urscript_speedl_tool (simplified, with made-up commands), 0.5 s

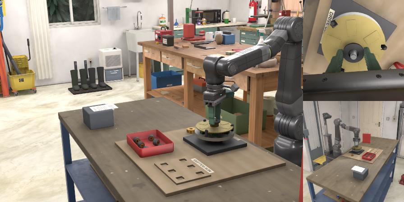R 238 507 1483, 0 100 0, -56 0 -83, 44. Base. Camera 1705, -1 27 96, 100 3 0

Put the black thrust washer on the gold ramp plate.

speedl(in_tool([0.000, 0.000, -0.001, 0.00, 0.00, 0.00]), a=5)
rq_move(125)
set_base([0.000, 0.000, 0.000])
